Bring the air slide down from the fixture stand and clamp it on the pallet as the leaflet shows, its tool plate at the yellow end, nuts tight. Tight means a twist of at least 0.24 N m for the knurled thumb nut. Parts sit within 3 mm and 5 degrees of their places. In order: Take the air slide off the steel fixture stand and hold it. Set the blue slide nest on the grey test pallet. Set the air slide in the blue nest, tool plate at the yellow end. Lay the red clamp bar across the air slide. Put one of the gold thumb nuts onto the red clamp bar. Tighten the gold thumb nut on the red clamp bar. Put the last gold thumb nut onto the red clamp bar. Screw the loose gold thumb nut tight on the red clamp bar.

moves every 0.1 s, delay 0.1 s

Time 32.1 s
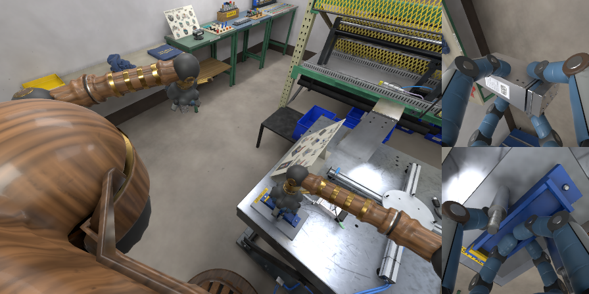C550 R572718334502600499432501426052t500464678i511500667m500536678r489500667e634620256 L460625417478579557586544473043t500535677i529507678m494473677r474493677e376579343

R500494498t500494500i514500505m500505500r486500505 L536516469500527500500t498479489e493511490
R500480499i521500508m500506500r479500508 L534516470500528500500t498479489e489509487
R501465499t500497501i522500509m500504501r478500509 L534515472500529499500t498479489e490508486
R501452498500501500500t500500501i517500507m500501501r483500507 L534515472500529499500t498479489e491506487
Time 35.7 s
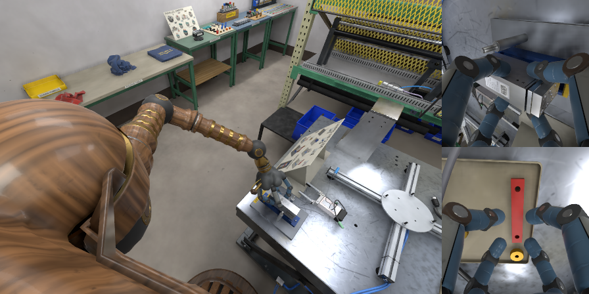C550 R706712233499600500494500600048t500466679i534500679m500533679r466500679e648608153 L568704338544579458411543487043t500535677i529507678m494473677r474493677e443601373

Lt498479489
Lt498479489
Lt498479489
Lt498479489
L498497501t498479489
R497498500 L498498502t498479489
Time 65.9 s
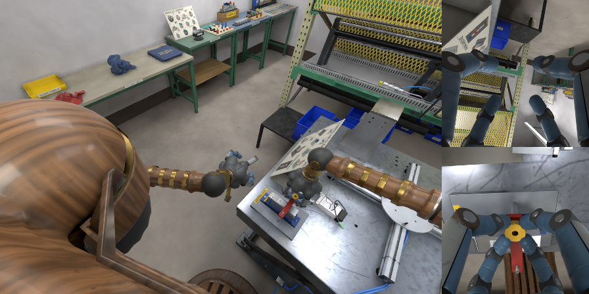C550 R585698339500600500498500400025t500477678i522500677m500522677r478500677e644598258 L527674365547558567429570490072t500546679i546500679m500455678r455500679e390631330

R499499499500520500500t500511494i483500491m499485492r515501493
R499499499500541500500t500512494i482500490m499484491r516501492
R500499499500548500500r516500492e497516495
R500499499500548500500m499483491
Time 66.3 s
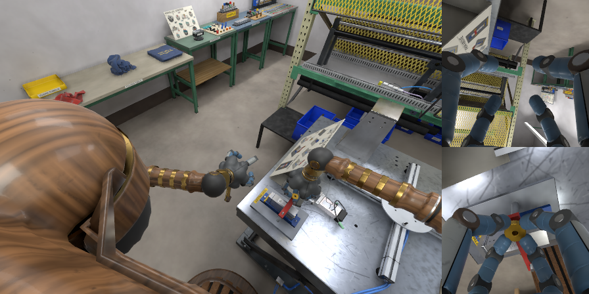C550 R585698339500600500452500412024t500477678i522500677m500522677r478500677e644603256 L527674365547558567429570490072t500546679i546500679m500455678r455500679e390631330

R500499499500549500500
R500499499500550500500e495518494
R500500499500550499500
R500499499500550499500
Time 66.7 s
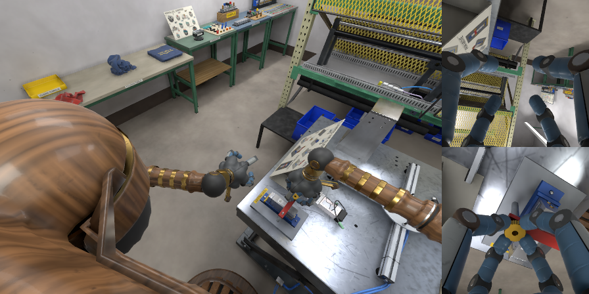C550 R585698339500600500405500469024t500477678i522500677m500522677r478500677e642611253 L527674365547558567429570490072t500546679i546500679m500455678r455500679e390631330

R500499499500551500500e493521494
R500500499500551500500
R500499498500550500500
R500499498500550500500e490521494
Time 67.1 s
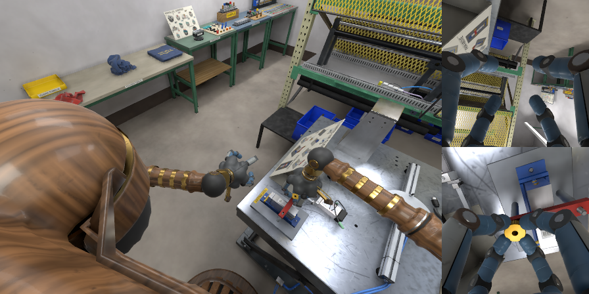C550 R585698339500600500410500544024t500477678i522500677m500522677r478500677e638620249 L527674365547558567429570490072t500546679i546500679m500455678r455500679e390631330

R500499498500550500500
R500499498500550499500
R500499498500550499500e486521495
R500499499500550500500
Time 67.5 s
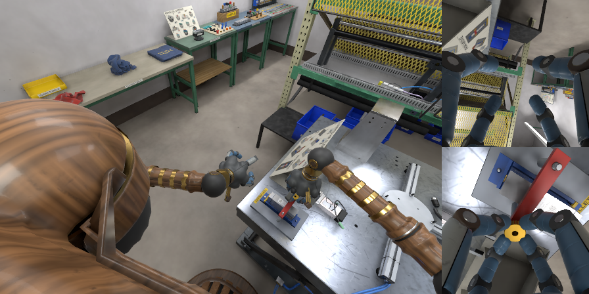C550 R585698339500600500466500594024t500478678i522500677m500522677r478500677e633630246 L527674365547558567429570490072t500546679i546500679m500455678r455500679e390631330

R500499498500551500500e484522495
R500499498500551500500
R500499498500550500500e482521496
R500499498500550500500
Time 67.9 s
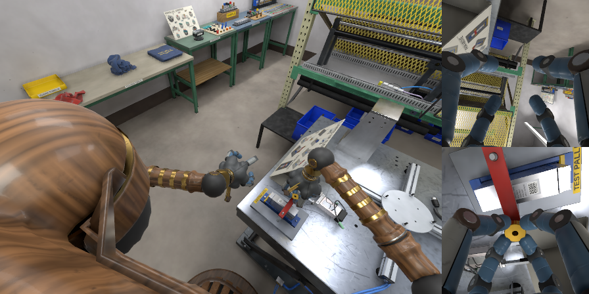C550 R585698339499600500541500591024t500478678i522500677m500522677r478500677e626640243 L527674365547558567429570490072t500546679i546500679m500455678r455500679e391631330

R499499498500550499500
R499499498500550499500e479519498
R499499498500550500500
R500499498500550500500e478517498
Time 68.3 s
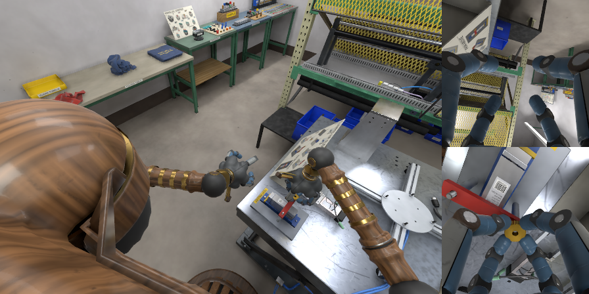C550 R585698339499600500593501537024t500478678i522500677m500522677r478500677e616649241 L527674365547558567429570490072t500546679i546500679m500455678r455500679e391631330

R499499498500550499500
R499499498500550499500e478514499
R499499498501550499500
R499499498501549499500t500510495i484500492m500485492r514500493e479512500
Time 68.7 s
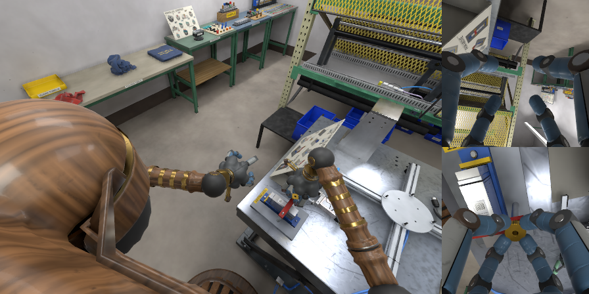C550 R585698339500600500593500462024t500478678i522500677m500522677r478500677e606656240 L527674365547558567429570490072t500546679i546500679m500455678r455500679e391631330

R499499498500535500500t500504498i493500497m500494497r506500497
R499499499500514500500t500499500i500501500m500501500r499500500
R499499499500485499500i501500500
R500498499500460499500t500498500i501500500m499502500r498500500e518489503
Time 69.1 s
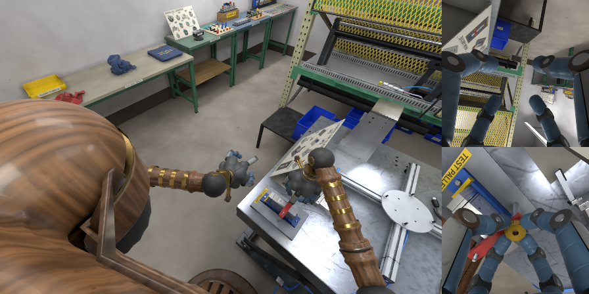C550 R585698339500600500582500443028t500476678i524501678m500524678r477500678e603658241 L527674365547558567429570490072t500546679i546500679m500455678r455500679e391631330

R500498499500449500500t500498500i501499499m500502500r498500500
R500498499500448501500t500497500i502499499m500503500r496500500e526483503
R500499499500449501500
R501499499500450501500r498500500e525481503
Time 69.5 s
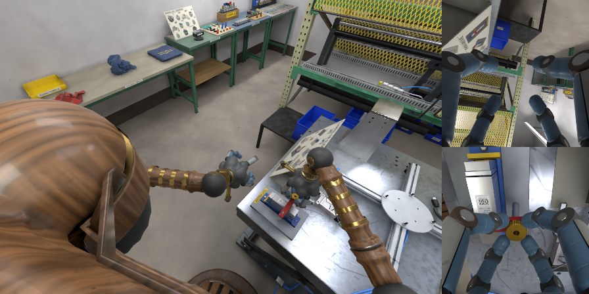C550 R585698339501600500599499517033t500473678i526500677m500527678r474500678e613651241 L527674365547558567429570490072t500546679i546500679m500455678r455500679e391631330

R500499499500450501500t500498500i502500501m500502500r498500501
R501499499500450501500i502500501r498500501e523479505
R500499499500450501500t500498501i502500501m500502501r498500501
R501498499500450501500i502500501e521477506
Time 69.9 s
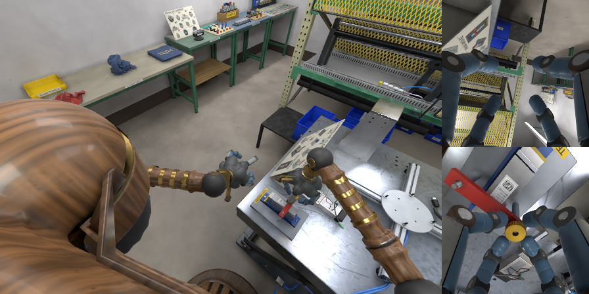C550 R585698339500600500559500581037t500471678i528500678m500528678r472500678e623643243 L527674365547558567429570490072t500546679i546500679m500455678r455500679e391631330

R501499498500450501500
R501499498500450500500r499500500e519476507
R500499499500450500500
R500498499500450501500
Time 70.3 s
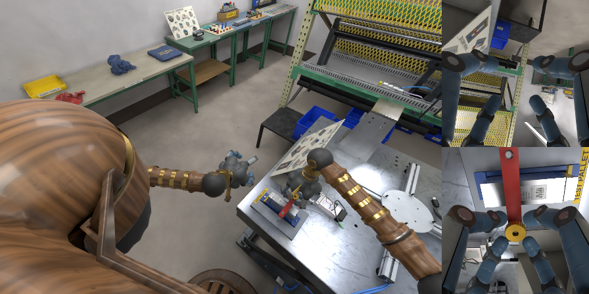C550 R585698339501600500486500599039t500471679i529500679m500529679r471500678e632633246 L527674365547558567429570490072t500546679i546500679m500455678r455500679e391631330

R500499499500450501500e514476508
R500499499500450500500
R500498499500450500500
R500499498500450501500e511477509
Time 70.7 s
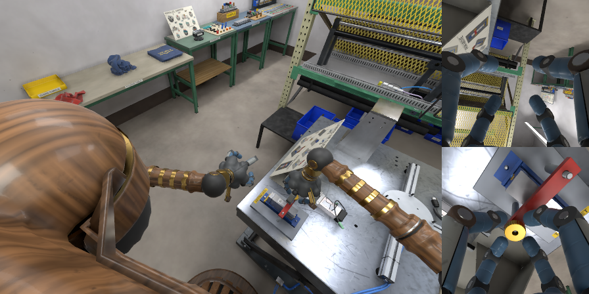C550 R585698339501600500422500562039t500471679i529500679m500529679r471500678e637623249 L527674365547558567429570490072t500546679i546500679m500455678r455500679e390631330

R501499498500449501500
R501499499500449500500
R500499499500450500500
R500499498500450500500e505478510
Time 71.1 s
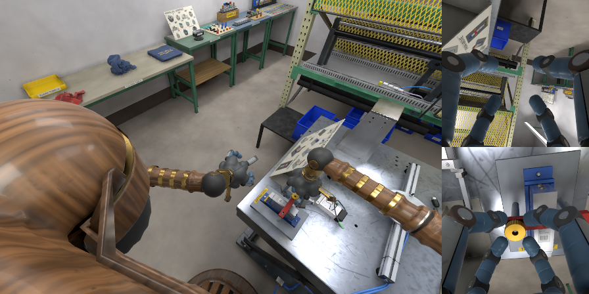C550 R585698339500600500401500489039t500471679i529500679m500529679r471500678e641613252 L527673365547558567429570490072t500546679i546500679m500455678r455500679e390631330

R501499498500450500500
R500498499500450501500
R500499499500451501500
R501499499500452500500t500502500i499500500m500499500e502483508
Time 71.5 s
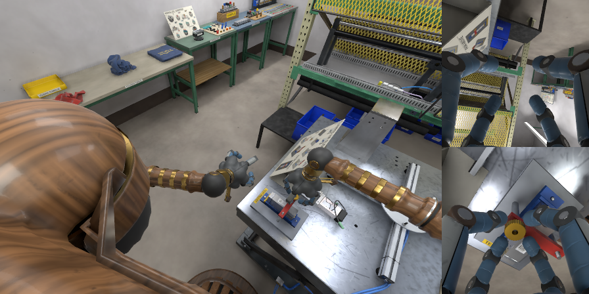C550 R585698339500600500435500424039t500471679i529500679m500529679r471500678e643605255 L527674365547558567429570490072t500546679i546500679m500455678r455500679e390631330

R500499498500452500500t500506500i495500500m500495500r506500501
R500500498500453500500r510500501e501483508
R500500499500465500500t500506500i495500500m500495500r505500500
R501500499500484500500t500503500i494500500m500494500r506500499
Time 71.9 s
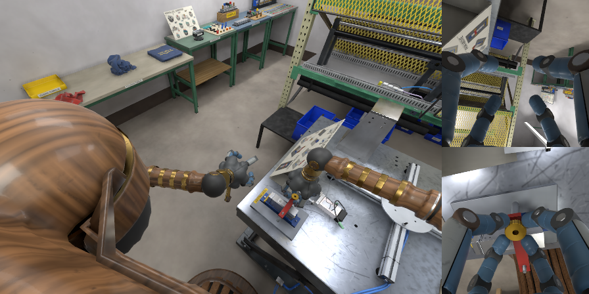C550 R585698339501600500495500400029t500476679i525500679m500525679r477500680e644598258 L527674365547558567429570490072t500546679i546500679m500455678r455500679e390631330

Rt500502499i498500499m500498499
R500499498t500506496i491500495m500491495r512500495
Rt500511493i485500491m500485491r519500490
Rt500513493i482500490m500483491r520500489
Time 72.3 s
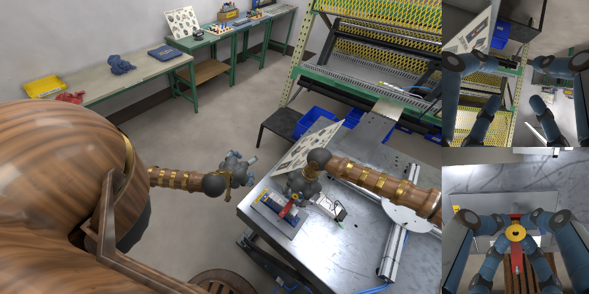C550 R585698339500600500498500400025t500478678i523500678m500523678r479500679e644598258 L527674365547558567429570490072t500546679i546500679m500455678r455500679e390631330

R500498498500505500500t500514493i481500489m500482490r521501488
R500498498500522500500t500513493
R501498498501540500500r521500488
R501498498501548500500e498515494
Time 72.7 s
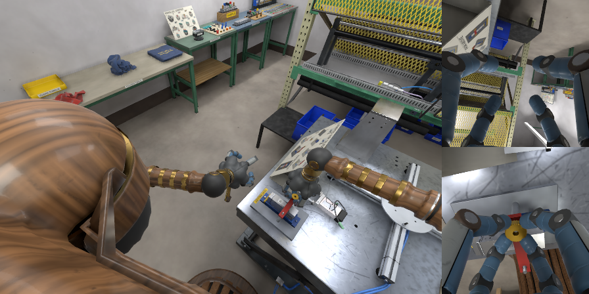C550 R585698339500600500467500406024t500478678i523499678m501522678r479500679e644601256 L527674365547558567429570490072t500546679i546500679m500455678r455500679e390631329

R500498498500549500500
R500498498500549500500
R500498498500550500500e496518494
R500498498500550500500
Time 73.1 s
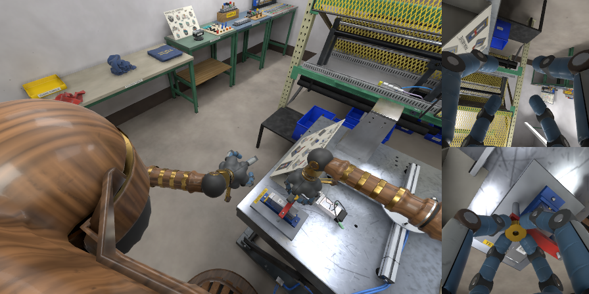C550 R585698339500600500412500453024t500478678i523499678m501522678r479500679e642609253 L527674365547558567429570490072t500546679i546500679m500455678r455500679e390631329

R500498498500550500500
R500498498500550500500e493519495
R500498498500550500500
R499498498500551500500
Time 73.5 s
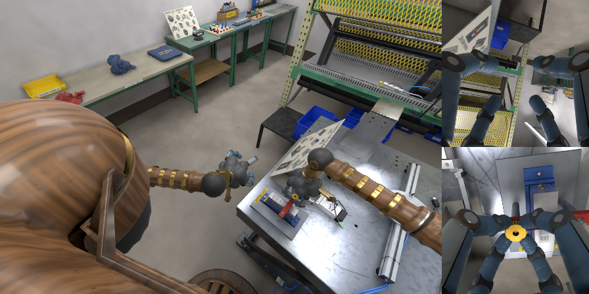C550 R585698339500600500404500527024t500478678i523499678m500522678r479500679e640617250 L527674365547558567429570490072t500546679i546500679m500455678r455500679e390631330

R499498498500551500500i481502489m498482490r521498488e489521495
R499498498500550500500
R499498498500550500500
R499498498500550500500e486521496
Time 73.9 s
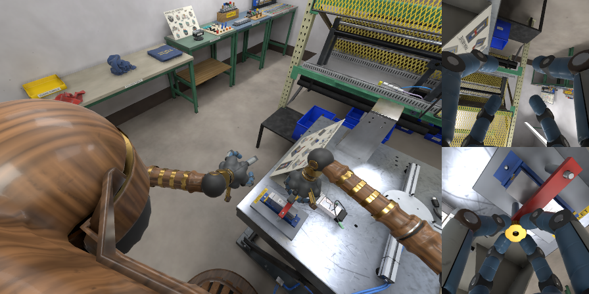C550 R585698339500600500450500587024t500478678i522500678m499522678r479499679e635628246 L527674365547558567429570490072t500546679i546500679m500455678r455500679e390631330

R499498498500550500500
R499498498500550500500
R499498499500550500500e483521496
R499498499500550500500
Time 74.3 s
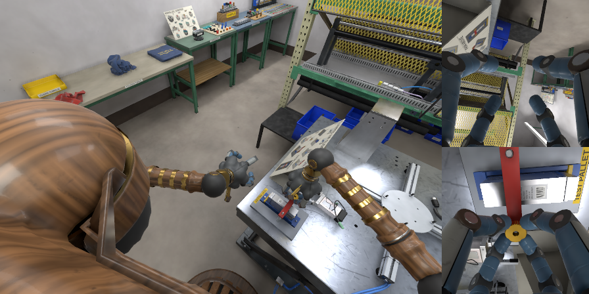C550 R585698339500600500524500597024t500478678i522500678m499522678r479499679e628638244 L527674365547558567429570490072t500546679i546500679m500455678r455500679e390631330

R499498499500550500500
R499498499500551500500i481500490m500482490r521500488e480520497
R499498499500551499500
R499498499500550499500
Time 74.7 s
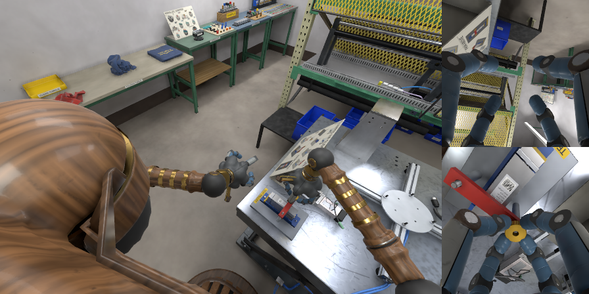C550 R585698339500600499585501552024t500478678i523500678m500522678r479500679e619647242 L527674365547558567429570490072t500546679i546500679m500455678r455500679e390631330

R499498499501550500500e478517498
R500498499501550500500
R500498499501550499500
R499498499500550499500e478513501
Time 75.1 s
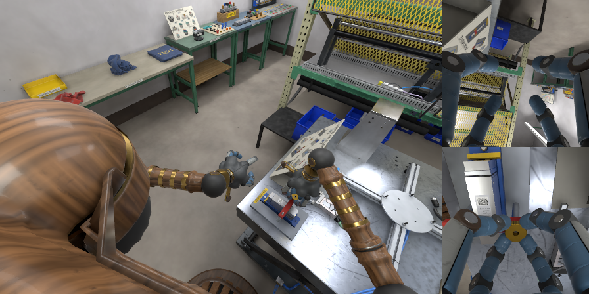C550 R585699339499600500598501479024t500478678i523500678m500522678r479500679e608655240 L527674365547558567429570490072t500546679i546500679m500455678r455500679e391631330

R500498499500548499500t500510495i485500492m499486493r517499491
R500497499500533499500t500504498i494500497m500494497r507499497
Rt500499500i501500500m500501500r499500500
R500497499501483500500t500499500m500501500r499500500e510494502
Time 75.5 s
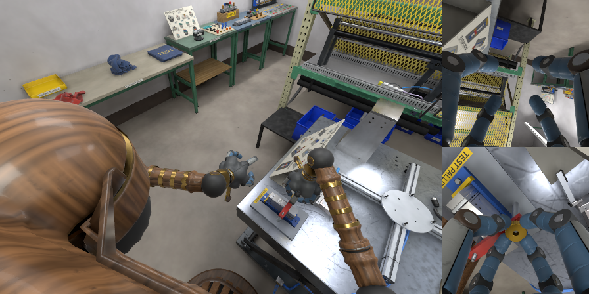C550 R585698339500600499577500436026t500477679i524499679m500523678r478500679e602658240 L527674365547558567429570490072t500546679i546500679m500455678r455500679e391631330

R500497499501458500500t500498500i501500500m500501500r498500500
R501498498500449500500t500498499i502500499m500501499r498500499e525484503
R500499499500448500500t500495499i505500499m500504499r495501499
R500499499500449501500t500495500i505500500m500505499r494500499e525482504
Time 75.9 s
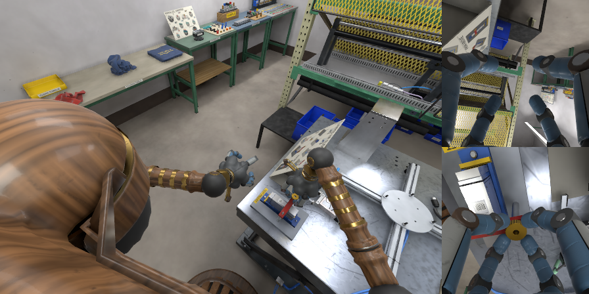C550 R585698339501600500600499500031t500475678i526500678m500525678r475500679e612653241 L527674365547558567429570490072t500546679i546500679m500455678r455500679e391631330

R500499498500450501500t500496501i503500501m500504501r495500500
R501499499500450501500e524479505
R501499499500450501500
R501498499500450500500
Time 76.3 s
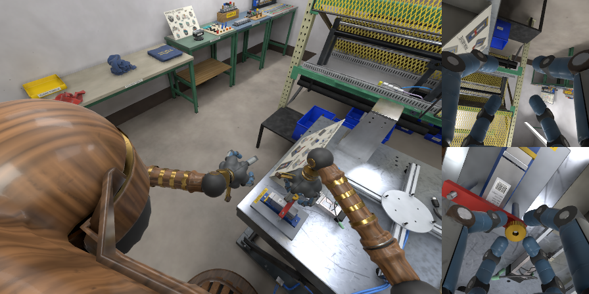C550 R585698339500600500572500570039t500470679i530500679m500530679r471500679e622644243 L527674365547558567429570490072t500546679i546500679m500455678r455500679e391631330

R500499498500450500500e521477507
R500499499500450501500
R501498499500450501500
R501498499500450501500e517475508
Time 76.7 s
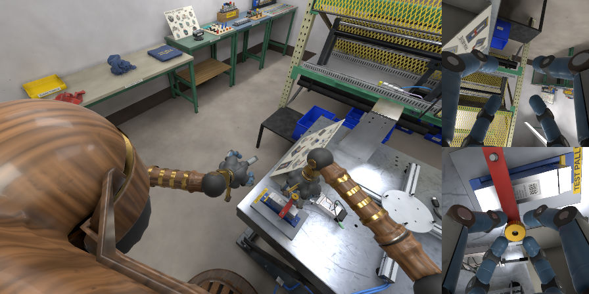C550 R585698339500600500503500600039t500470679i529500679m500530679r471500679e630635245 L527674365547558567429570490072t500546679i546500679m500455678r455500679e391631330

R500499498500450500500
R500499498500450500500
R500499499499450500500e512476509
R501499499500450500500
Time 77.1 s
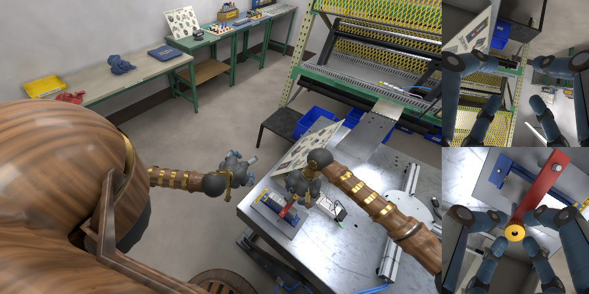C550 R585698339501600500433501574039t500470679i529500679m500530679r471500679e637624248 L527674365547558567429570490072t500546679i546500679m500455678r455500679e390631330

R500499499500450501500
R500499499500450501500e509477509
R500498499500450500500
R501498498500450500500
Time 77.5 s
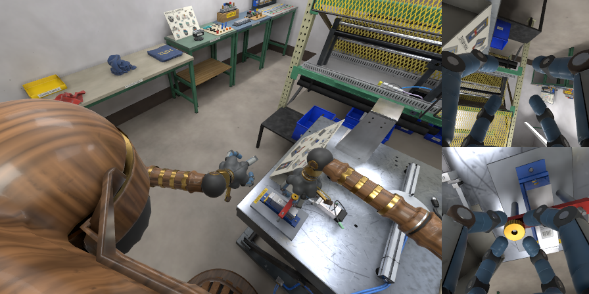C550 R585698339500600500400500507039t500470679i529500679m500530679r471500679e641614252 L527674365547558567429570490072t500546679i546500679m500455678r455500679e390631330

R501499498500450501500
R501499499500450501500e505479509
R500499499500450500500
R500499499500451500500
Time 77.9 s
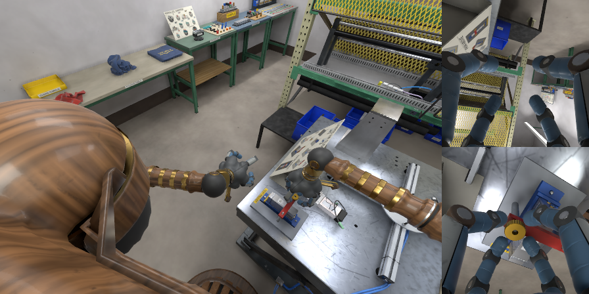C550 R585698339500600500423500436039t500470679i529500679m500530679r471500679e643605255 L527674365547558567429570490072t500546679i546500679m500455678r455500679e390631330

R500499498500452500500t500502500i498500500m500498500r501500500
R501499498500452500500t500505500i495500500m500495500r507500500e502483507
R500500498500453501500m500495500r510500500
R500500499500467501500t500505500i495500500m500495500r505500500
